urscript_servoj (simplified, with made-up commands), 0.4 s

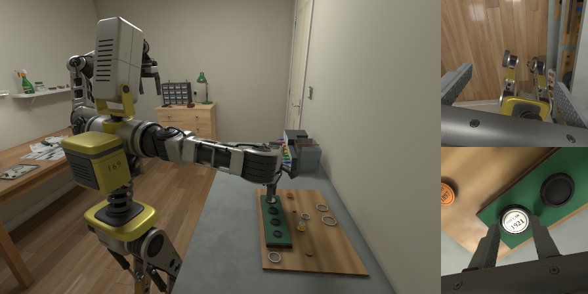R joints 99 96 -114 104 -94 75 -78, 318 -492 56, 0 1 -100, -100 5 0, 41. L joints 155 31 -120 88 -38 103 -132, 368 166 453, 0 0 -100, 0 -100 0, 110. Torso joints 445. Base. Camera -421 -664 591, 81 45 -39, 47 -88 -4
right: servoj([1.7288, 1.6730, -1.9974, 1.8205, -1.6415, 1.3080, -1.3625])
right: rq_move(160)
left: servoj([2.6984, 0.5480, -2.0925, 1.5339, -0.6710, 1.7949, -2.3092])
left: rq_move(0)
set_torso([0.445])
set_base([0.000, 0.000, 0.0000])

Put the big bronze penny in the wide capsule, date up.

right: servoj([1.7274, 1.5228, -1.9570, 1.4774, -1.4215, 1.3431, -1.5959])
set_base([0.000, 0.000, 0.0003])
